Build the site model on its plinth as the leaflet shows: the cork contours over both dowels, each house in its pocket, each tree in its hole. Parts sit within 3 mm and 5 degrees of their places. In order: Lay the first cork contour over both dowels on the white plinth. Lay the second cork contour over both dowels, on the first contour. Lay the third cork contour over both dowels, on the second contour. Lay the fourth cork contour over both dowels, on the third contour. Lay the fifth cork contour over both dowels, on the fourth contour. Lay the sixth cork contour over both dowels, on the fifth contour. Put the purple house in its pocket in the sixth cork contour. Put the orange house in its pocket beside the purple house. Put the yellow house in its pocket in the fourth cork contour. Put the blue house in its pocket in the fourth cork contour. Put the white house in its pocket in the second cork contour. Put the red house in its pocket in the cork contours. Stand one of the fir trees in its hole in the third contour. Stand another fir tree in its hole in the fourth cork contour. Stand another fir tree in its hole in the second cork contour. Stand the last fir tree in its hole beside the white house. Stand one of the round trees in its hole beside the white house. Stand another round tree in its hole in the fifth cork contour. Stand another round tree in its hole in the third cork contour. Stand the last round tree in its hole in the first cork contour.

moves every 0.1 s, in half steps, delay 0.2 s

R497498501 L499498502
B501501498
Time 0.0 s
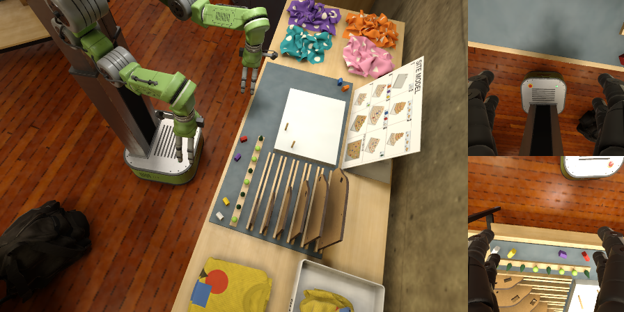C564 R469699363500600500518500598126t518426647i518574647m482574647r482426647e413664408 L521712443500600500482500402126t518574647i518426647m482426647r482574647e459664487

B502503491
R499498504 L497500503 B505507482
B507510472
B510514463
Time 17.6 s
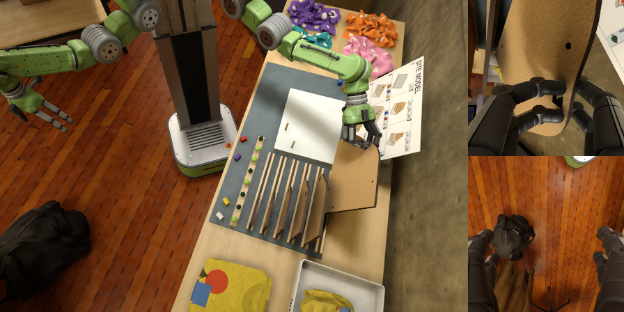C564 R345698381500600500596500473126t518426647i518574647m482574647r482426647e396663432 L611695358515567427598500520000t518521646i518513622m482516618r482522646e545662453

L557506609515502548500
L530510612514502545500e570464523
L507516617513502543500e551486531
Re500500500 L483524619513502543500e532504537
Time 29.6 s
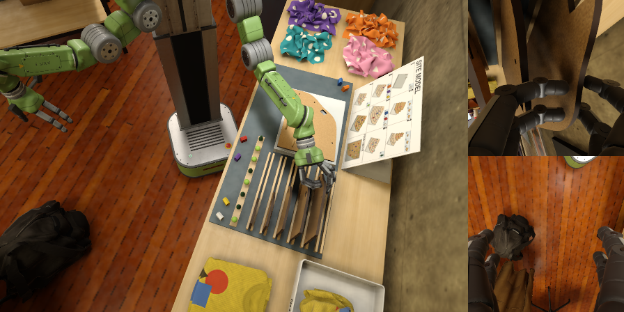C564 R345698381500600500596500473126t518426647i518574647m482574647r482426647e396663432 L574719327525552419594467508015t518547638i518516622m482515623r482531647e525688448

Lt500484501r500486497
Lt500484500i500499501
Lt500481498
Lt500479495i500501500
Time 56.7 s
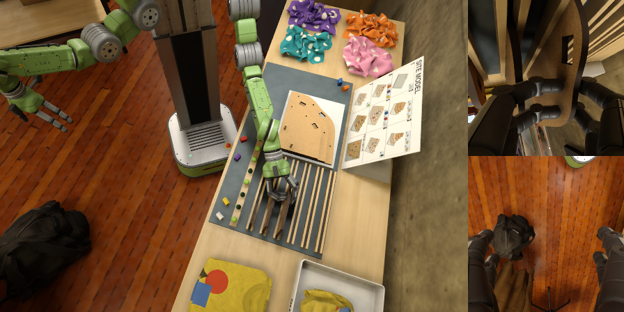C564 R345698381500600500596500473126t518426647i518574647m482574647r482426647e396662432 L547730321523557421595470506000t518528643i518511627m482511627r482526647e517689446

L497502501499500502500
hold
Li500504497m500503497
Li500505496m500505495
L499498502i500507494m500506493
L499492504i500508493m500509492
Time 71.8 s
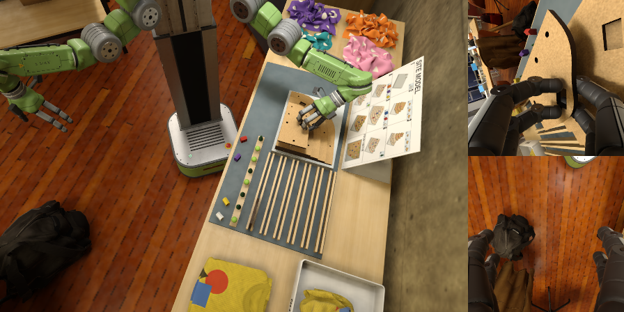C564 R345698381500600500596500473126t518426647i518574647m482574647r482426647e396662432 L567724392428563470560578519000t519524645i518510627m482512627r482526647e549674454

L497508501503500492500
L496500501505500487500
L496496501507500486500
L497496501507500487500
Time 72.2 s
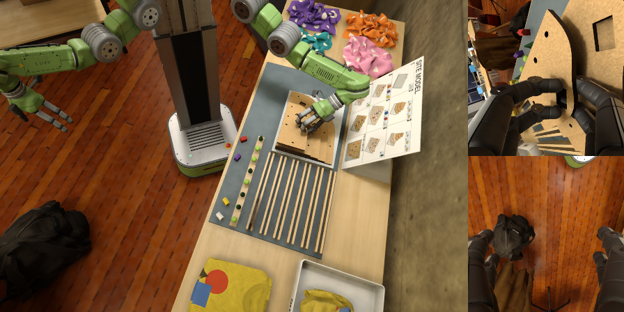C564 R345698381500600500596500473126t518426647i518574647m482574647r482426647e396662432 L567728392430565471562576520000t519524645i518510627m482512627r482526647e547676455

L499496502503500491500
hold
L499498502
hold
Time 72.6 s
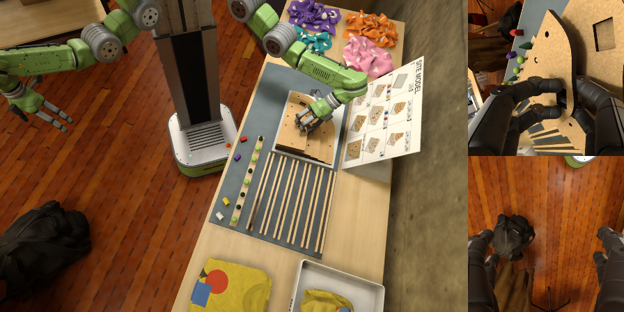C564 R345698381500600500596500473126t518426647i518574647m482574647r482426647e396662432 L566727392436572473569569523000t519524645i518510627m482512627r482526647e544677455

hold
Lt500510498i500505499m500501499r500510500
Li500507498m500502498
Lm500502497r500509499
Lt500504499i500506498m500501499r500505500
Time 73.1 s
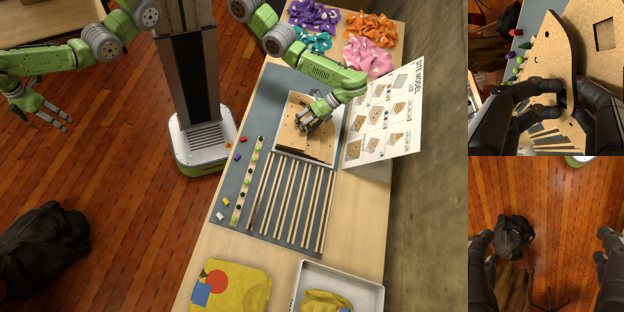C564 R345698381500600500596500473126t518426647i518574647m482574647r482426647e396662432 L566727392436572473568569523000t519528645i518512627m482513626r482530647e544677455

Lt500504499i500502499m500500501r500499500
Lt500504499i500498501r500497501
Lt500504499i500494501m500499501r500494501
Lt500503499i500495501r500494500
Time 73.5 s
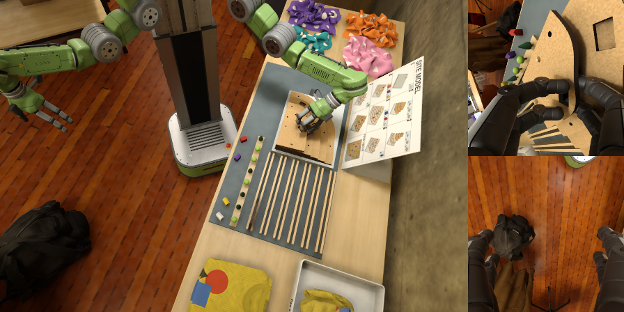C564 R345698381500600500596500473126t518426647i518574647m482574647r482426647e396662432 L566727392436572473569569522003t519536643i518517625m482514626r482535647e544677455

Lt500504499i500498501r500495500
Lt500505498r500496499
Lt500506498
Lt500506498r500497498
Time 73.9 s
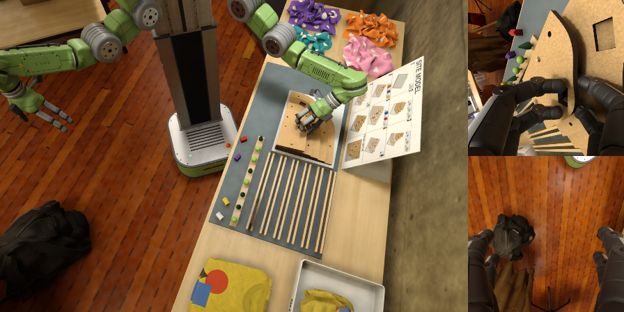C564 R345698381500600500596500473126t518426647i518574647m482574647r482426647e396662432 L566727392436572473569569523009t519538642i518513626m482513626r482532648e545677455

Lt500506499
Lt500506499r500498498
L503500503t500506498
L505500504t500506498r500497499
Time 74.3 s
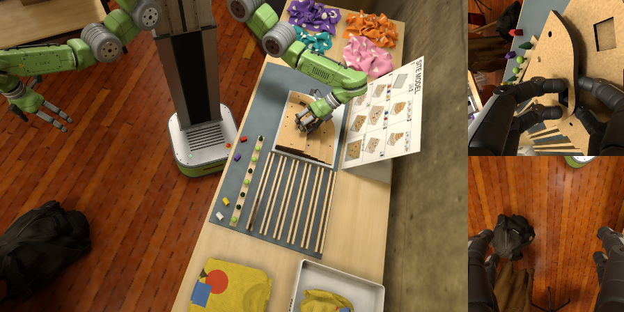C564 R345698381500600500596500473126t518426647i518574647m482574647r482426647e396662432 L566727392436572473569569523012t519541639i518513627m482513626r482532646e544677455

L511500506t500507498r500497500
L514500509t500506498r500496501
L519500511r500496502
L523500514r500496502
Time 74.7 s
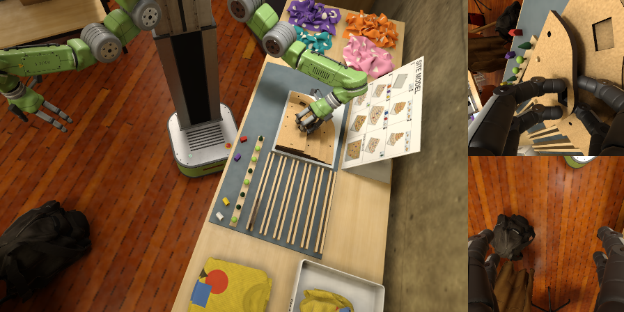C564 R345698381500600500596500473126t518426647i518574647m482574647r482426647e396662432 L567727393436572473569569523015t519544637i518513627m482513626r482532646e545676455

L526498516t500502499r500497501
L526498516r500499500
L529490514t500500499r500502499
L527478514t500499499r500503499
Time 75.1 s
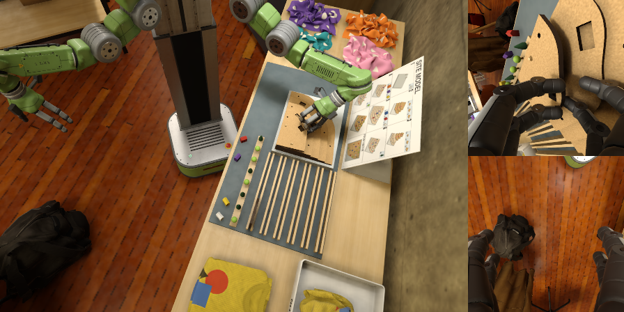C564 R345698381500600500596500473126t518426647i518574647m482574647r482426647e396662432 L572727395436572473569569523017t519546635i518513627m482513626r482529648e549674455

L515464505499500496500r500503499
L497458490497502490500
L472462465494504481500
L448476437490506469500
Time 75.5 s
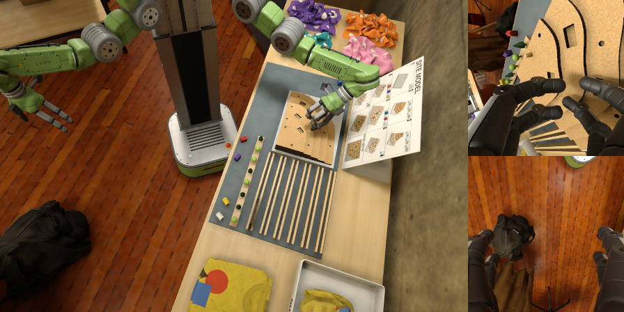C564 R345698381500600500596500473126t518426647i518574647m482574647r482426647e396662432 L576722397437573473570568522017t519546634i518513627m482513626r482532647e550671455

L429494413487508459500e426530493
L415508398485508452500
L411514390483508447500
L410518390481510445500
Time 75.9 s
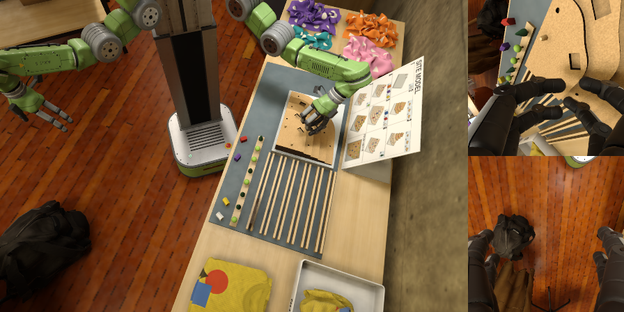C564 R345698381500600500596500473126t518426647i518574647m482574647r482426647e396662432 L566719382455584470585551514016t519545634i518513627m482513626r482532647e536677453

L410516390481510445500
L410518390481510447500
L410518388481508447500
L410518388481508447500
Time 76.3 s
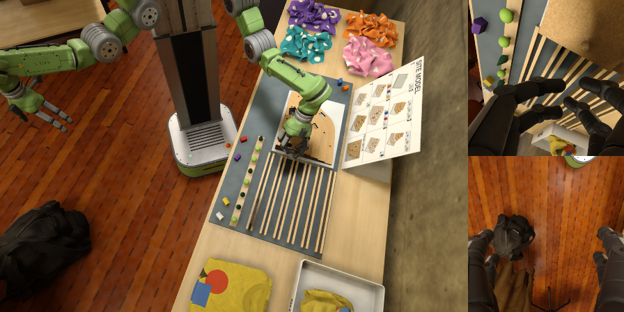C564 R345698381500600500596500473126t518426647i518574647m482574647r482426647e396662432 L548723359487591461599516503016t519545634i518513627m482513626r482532647e522683450

L411520390481508447500
L416526394482508449500
L427528406484508456500
L444530425486506468500
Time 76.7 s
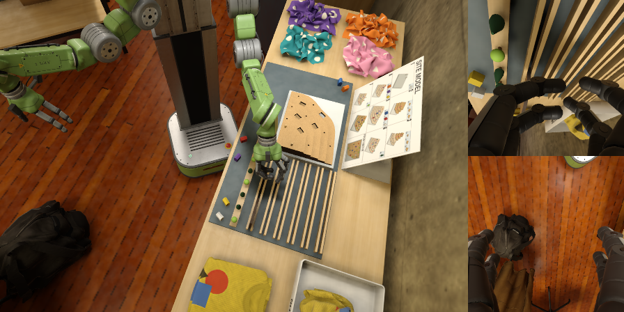C564 R345698381500600500596500473126t518426647i518574647m482574647r482426647e396662432 L530727335517585450598479497016t519545634i518513627m482513626r482532647e512684441

L465530449490504480500
L484526473495502490500
L497516490
L501506498
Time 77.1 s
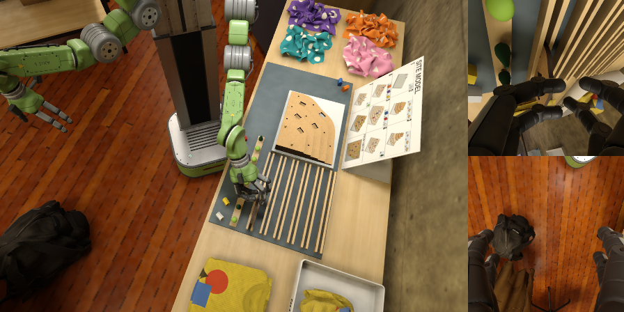C564 R345698381500600500596500473126t518426647i518574647m482574647r482426647e396662432 L520732321532576443591458496016t519545634i518513627m482513626r482532647e506681433

hold
hold
L504502499
L506508494
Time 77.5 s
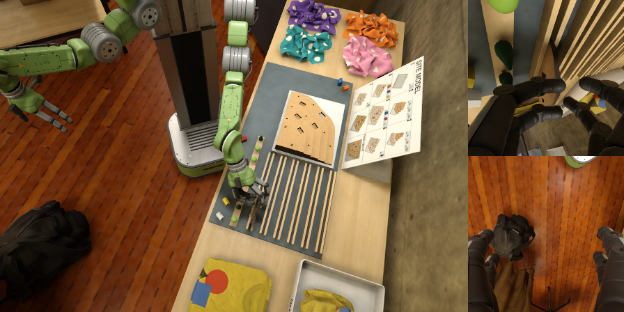C564 R345698381500600500596500473126t518426647i518574647m482574647r482426647e396662432 L520734320532575443591458496016t519545634i518513627m482513626r482532647e506681433

L503516491
L498522489
L495524490
L495524490
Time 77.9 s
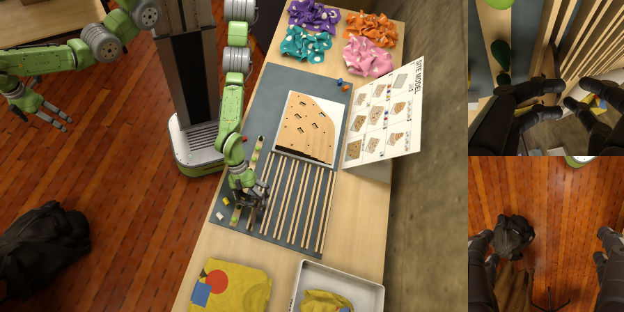C564 R345698381500600500596500473126t518426647i518574647m482574647r482426647e396662432 L520737318532575443591458496016t519545634i518513627m482513626r482532647e506679430

L496520492
L498512495
L501504498
hold
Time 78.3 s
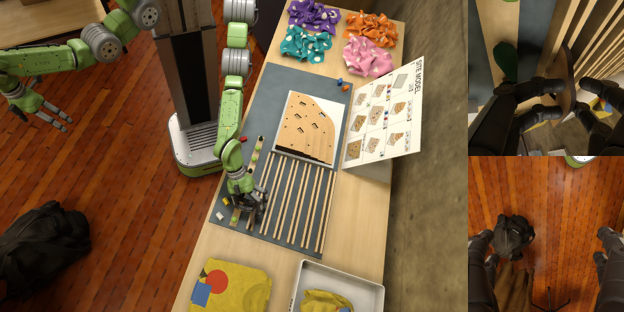C564 R345698381500600500596500473126t518426647i518574647m482574647r482426647e396662432 L519741315533575443591458496016t519545634i518513627m482513626r482532647e505677426

hold
hold
Lt500488504r500492501
Lt500490505r500487498
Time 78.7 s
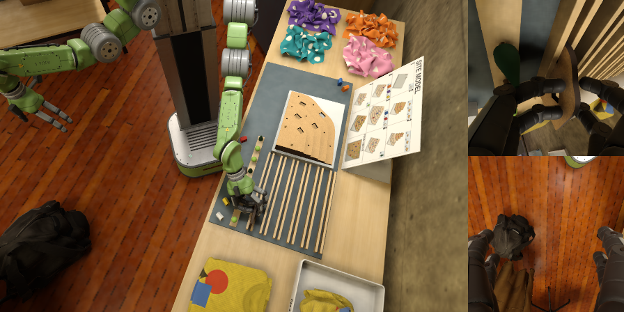C564 R345698381500600500596500473126t518426647i518574647m482574647r482426647e396662432 L519742315532575443591458496016t519545634i518513627m482513626r482532647e505677426

Lt500490505r500487497
Lt500488503i500500499r500486496
Lt500486502
Lt500484500i500502498m500502500
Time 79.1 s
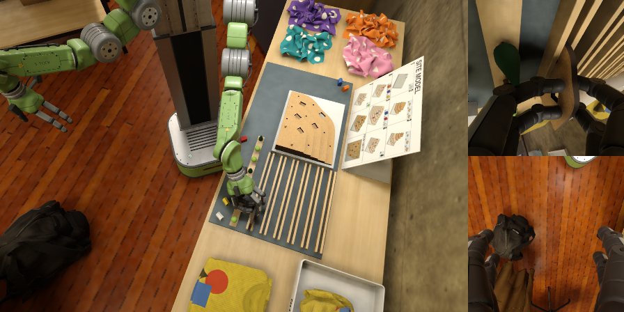C564 R345698381500600500596500473126t518426647i518574647m482574647r482426647e396662432 L519742315533575443591458496004t519532640i518512627m482512626r482527647e505677426

Lt500481496i500503497
Lt500479495i500505496m500505499
Li500508495m500506498
hold
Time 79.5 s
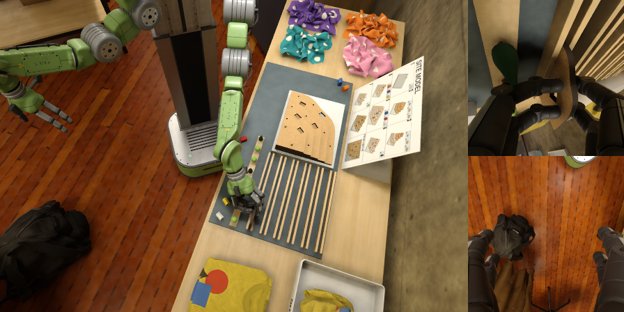C564 R345698381500600500596500473126t518426647i518574647m482574647r482426647e396662432 L520741315533575443590458496000t519527643i518511627m482511627r482526647e505677426

hold
L497496503t500480495i500503499m500502499
L499490504i500505498m500503498
L499480504i500507496m500504497
L499468504498498499500i500508494m500507495
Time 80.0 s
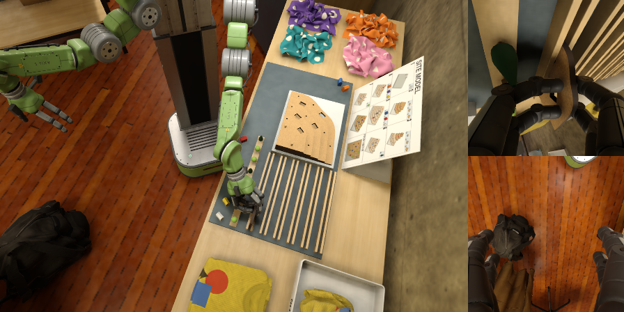C564 R345698381500600500596500473126t518426647i518574647m482574647r482426647e396662432 L519741315533575443590457496000t519525645i518510628m482511628r482526647e505677426

L501450509496492492500i500509492m500508494
L506440519496488488500i500509491
L518438540498486493500
L529444561503488503500i500504500m500502501
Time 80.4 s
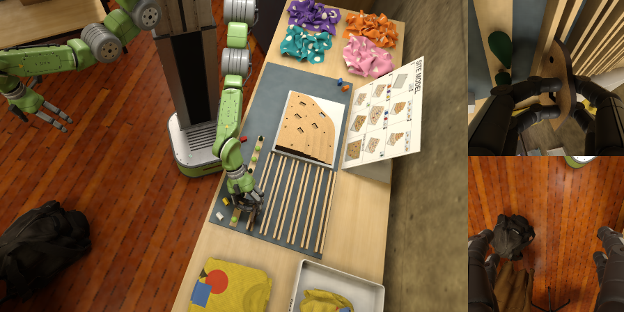C564 R345698381500600500596500473126t518426647i518574647m482574647r482426647e396662432 L520734316537573443589454499000t519524646i518511627m482512626r482525647e504678429

L547456584509492522500i500505501m500501503r500489497
L556468600515498541500i500506500m500501503
L563476611519502553500
L565478612522504559500i500506500m500502502
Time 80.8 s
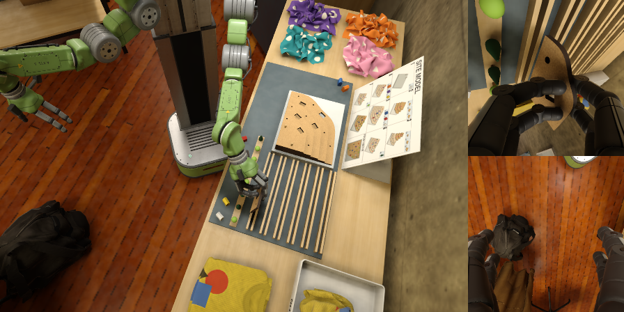C564 R344698381500600500596500473126t518426647i518574647m482574647r482426647e396662432 L526724330535578448592461504000t519522646i518513623m482513625r482524647e509683441

L565480612521504560500m500503502r500489497
L564480614520504562500
L566484614521504560500
L568486613521506560500
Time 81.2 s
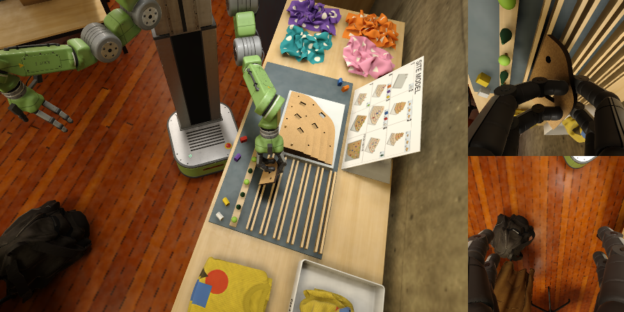C564 R345698381500600500596500473126t518426647i518574647m482574647r482426647e396662432 L538721353498591460600501499000t519523646i518516622m482514625r482525647e520683451

L567490611521506560500
L565492605522504559500
L555498589519504549500
L543502570514504539500
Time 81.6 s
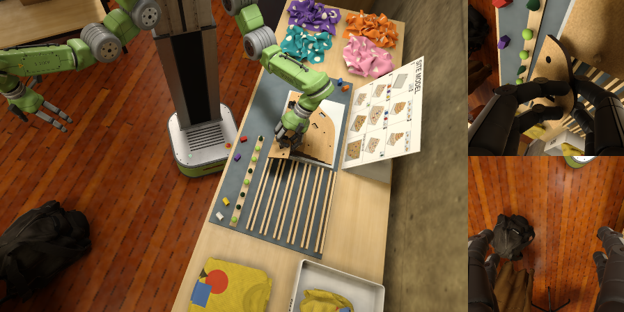C564 R345698381500600500596500473126t518426647i518574647m482574647r482426647e396662432 L550718375459587473591542498000t519523646i518516621m482514625r482525647e532676453

L525506543509502522500
L512506521505500510500
L501504509
hold
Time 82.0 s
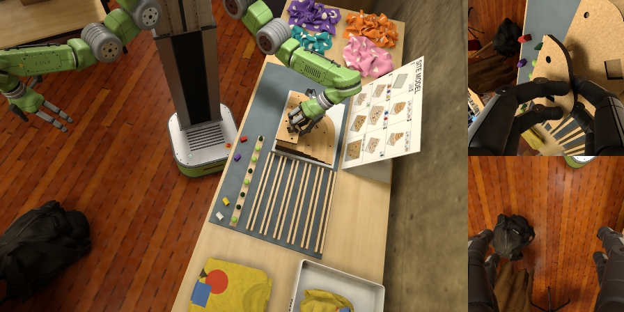C564 R345698381500600500596500473126t518426647i518574647m482574647r482426647e396662432 L557719388439577481579562502000t519523646i518516621m482514625r482525647e539671453

hold
hold
L502500501501500498500
L502504501500500494500
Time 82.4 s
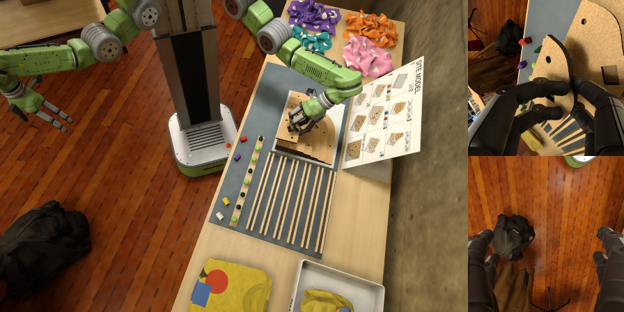C564 R345698381500600500596500473126t518426647i518574647m482574647r482426647e396662432 L557719388439577481578562502000t519523646i518516621m482514625r482525647e539671453

L502508501500500489500
L499512502498500487500
L499518502498500489500
L499522502499500491500
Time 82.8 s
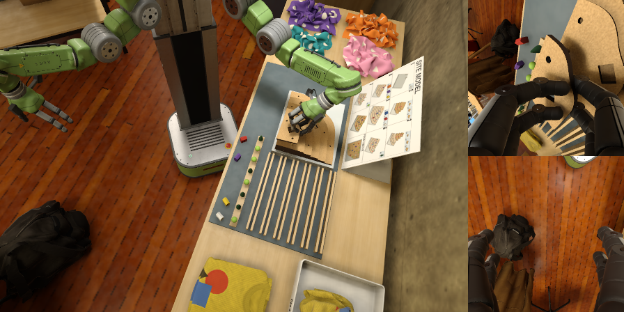C564 R345698381500600500596500473126t518426647i518574647m482574647r482426647e396662432 L558720388443580481581558502000t519523646i518516621m482514625r482525647e538673453

L501520503e495520502
L501516503
L501512503
hold
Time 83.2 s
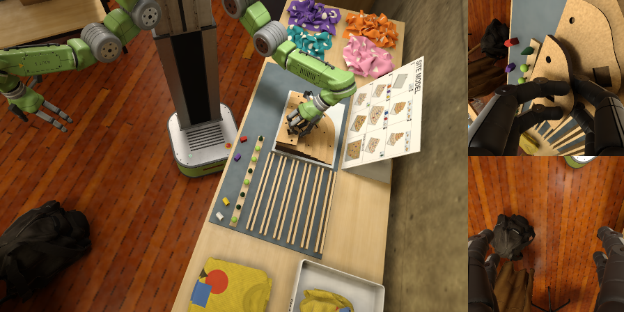C564 R345698381500600500596500473126t518426647i518574647m482574647r482426647e396662432 L558725388447583481584554502000t519523646i518516621m482514625r482525647e536677454

L499502502
hold
hold
hold
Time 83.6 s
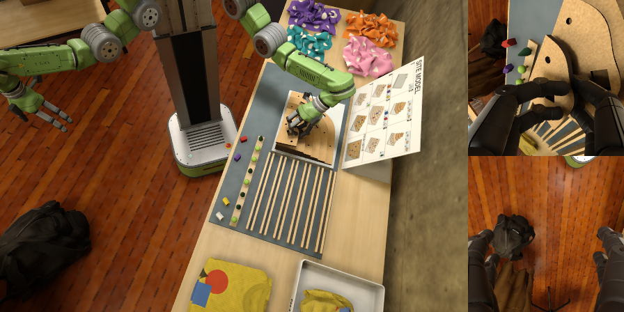C564 R345698381500600500596500473126t518426647i518574647m482574647r482426647e396662432 L558726388447583481584554502000t519523646i518516621m482514625r482525647e536677454

Lt499510498i500495506m500498502r500509500
Li500493508m500498503
Li500491509m500496504r500509500
Lt500504500i500493507m500498502r500506500
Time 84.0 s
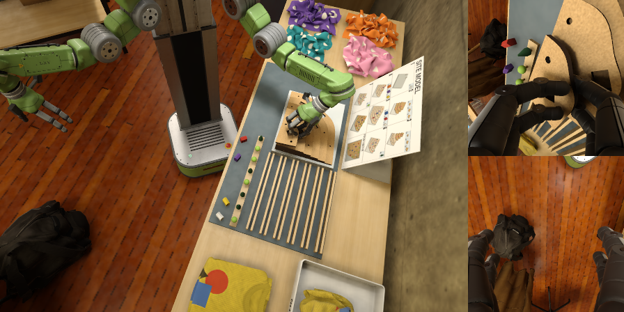C564 R345698381500600500596500473126t518426647i518574647m482574647r482426647e396662432 L558726388447583481584554502000t518530645i518514625m482513627r482531647e536677454

Lt500502500i500500501m500501499r500501500
Lt500503499i500504497r500498500
Lt500504499i500505496m500502498r500497500
Lt500505499r500497500
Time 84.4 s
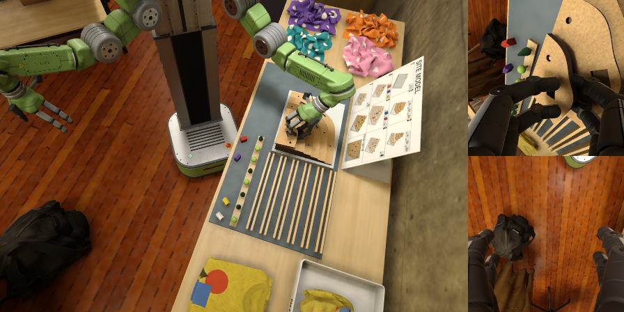C564 R345698381500600500596500473126t518426647i518574647m482574647r482426647e396662432 L558726388447583481584554502008t518533644i518510629m482512627r482535647e536677454

Lt500505499
Lt500506499
Lt500506499
Lt500506499
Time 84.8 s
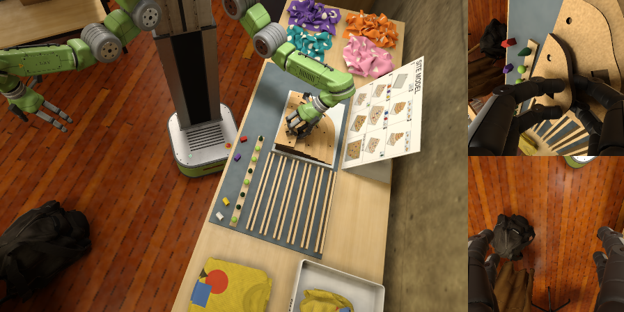C564 R345698381500600500596500473126t518426647i518574647m482574647r482426647e396662432 L558726388447583481584554502008t518537642i518513627m482513626r482532647e536677454

Lt500506499
L502500501t500506499
Lt500506499
L503500497t500506498
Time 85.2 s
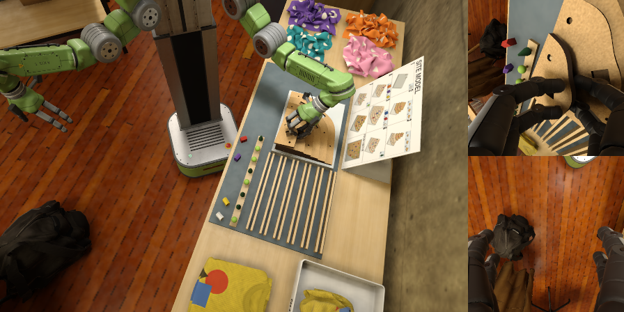C564 R345698381500600500596500473126t518426647i518574647m482574647r482426647e396662432 L558726388447583481584554502012t518541640i518513627m482513626r482532647e536677454

L506500494t500506498
L507500492t500506498
L507500492
L508500494t500505499
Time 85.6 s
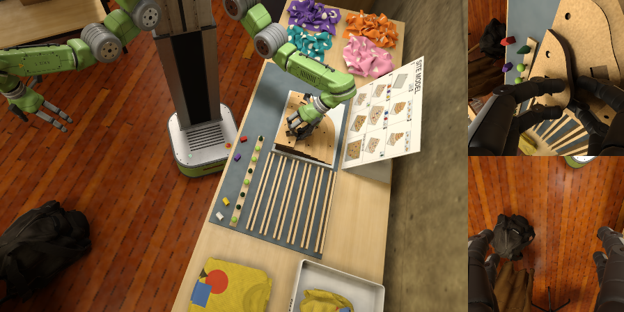C564 R345698381500600500596500473126t518426647i518574647m482574647r482426647e396662432 L559726386447583481584554502016t518545637i518513627m482513626r482532647e537677453

L511500498t500503499
L513500498t500503499
L513500498t500501499
L513500498t500500499
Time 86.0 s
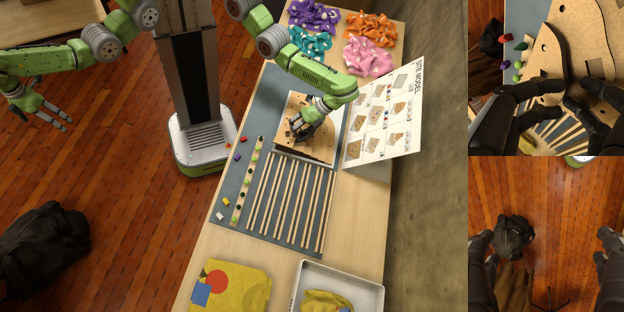C564 R345698381500600500596500473126t518426647i518574647m482574647r482426647e396662432 L561726385447583481584554502018t518547636i518513627m482513626r482532647e539676451

L516498497
L520488498t500499499
L523472500t500499499
L523450506
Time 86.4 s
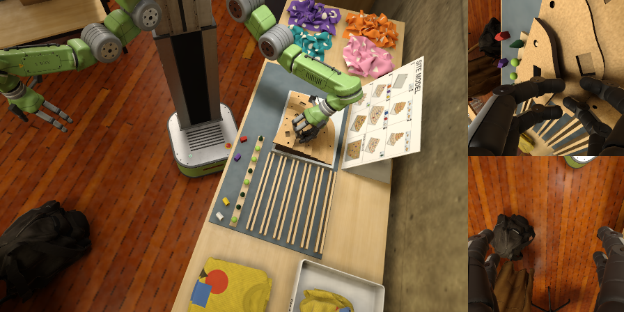C564 R345698381500600500596500473126t518426647i518574647m482574647r482426647e396662432 L564725384447583481584554502018t518547635i518513627m482513626r482532647e542675450

L524434511r500501500
L521436514
L515452512
L506474506
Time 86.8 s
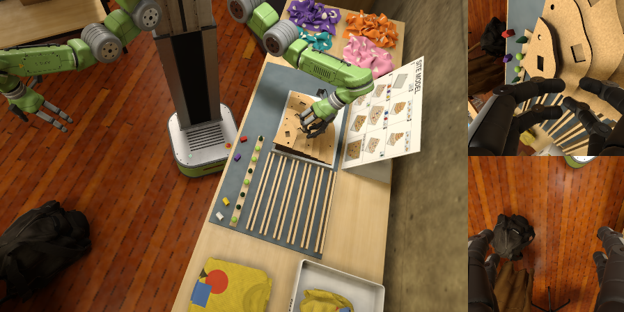C564 R345698381500600500596500473126t518426647i518574647m482574647r482426647e396662432 L569714386447583481584554502017t518546634i518513627m482513626r482532647e545668449

hold
hold
hold
hold
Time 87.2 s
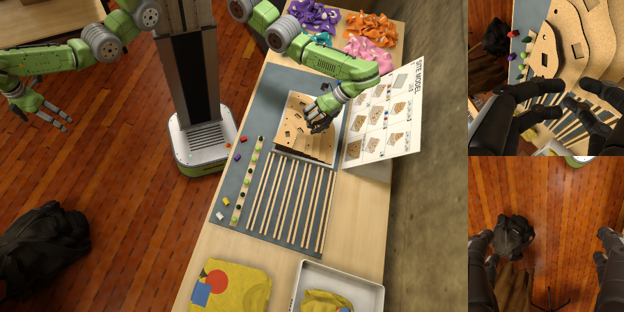C564 R345698381500600500596500473126t518426647i518574647m482574647r482426647e396662432 L570711386447583481584554502017t518546634i518513627m482513626r482533647e545665449

hold
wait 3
L491500501503494499500
L484502498506486496500
L472506496511474493500
